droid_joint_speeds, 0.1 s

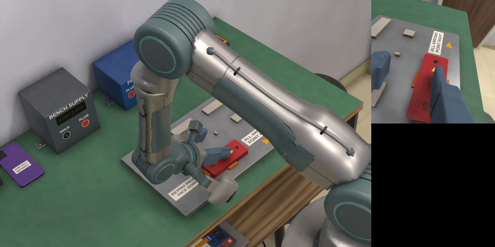R joints -6 58 114 -72 58 -5, 468 -154 47, -9 -82 -57, -99 15 -7, 65. Torso joints 262. Camera -179 618 1173, 50 -50 -71, -77 -64 -9

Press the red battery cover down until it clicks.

[-0.01, -0.14, 0.09, 0.04, 0.02, -0.06, 0.13, 0.001]
